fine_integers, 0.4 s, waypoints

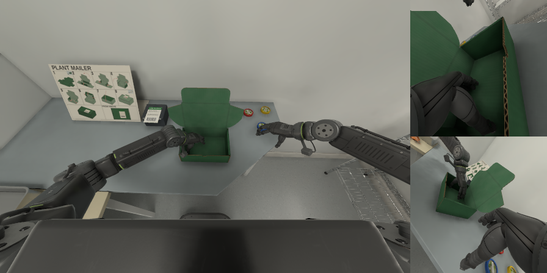R 442 -270 140, 10 14 -98, 59 79 18, 81, tips 13 -7 104, 17 86 105, 3 88 106, -11 89 103, -23 87 86. L 472 48 19, 1 -1 -100, -59 81 -1, 81, tips 12 6 103, 18 -89 104, 3 -86 107, -11 -90 102, -23 -88 86. Base. Head 0 56. Camera 124 -1 637, 56 0 -83, 0 -100 0
44216,-26961,14022,9686,29225,2630,8060,1263,-689,10404,1743,8624,10520,318,8792,10552,-1081,8863,10256,-2329,8658,8643,47187,4763,1872,-9711,29804,-157,8058,1175,569,10304,1756,-8872,10436,335,-8626,10676,-1075,-9050,10236,-2307,-8807,8557,0,0,0,14,9771

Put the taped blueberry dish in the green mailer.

44118,-26938,14078,9678,29213,2636,6969,1257,-237,10506,1748,8304,10559,321,8205,10551,-1080,8121,10253,-2342,8243,8915,46478,6779,10284,-9653,29813,-270,8006,1258,1039,10339,1752,-8880,10432,334,-8904,10546,-1041,-8963,10239,-2303,-8719,8586,1,2,3,21,9769
